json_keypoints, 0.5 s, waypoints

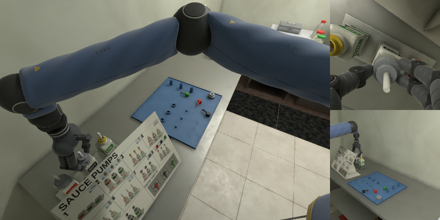R 905 89 138, -1 -1 -100, -41 91 0, 38, tips 0 -30 176, 15 31 178, -15 30 178. Base. Camera 479 161 729, 35 -58 -74, -85 -52 1
{"arm": {"points": [906.1, 89.4, 257.6, 917.4, 62.0, 137.7, 893.4, 115.3, 137.5], "thumb": [0.0, -30.4, 176.3], "index": [15.2, 30.7, 178.2], "middle": [-15.2, 30.4, 177.6]}, "base": [0.0, 0.0, 0.000]}

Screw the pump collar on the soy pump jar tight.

{"arm": {"points": [902.5, 89.1, 259.5, 890.1, 69.7, 139.7, 914.1, 106.9, 139.3], "thumb": [0.0, -19.1, 173.0], "index": [15.2, 21.4, 175.7], "middle": [-15.2, 23.2, 175.8]}, "base": [-0.1, 0.0, 0.000]}
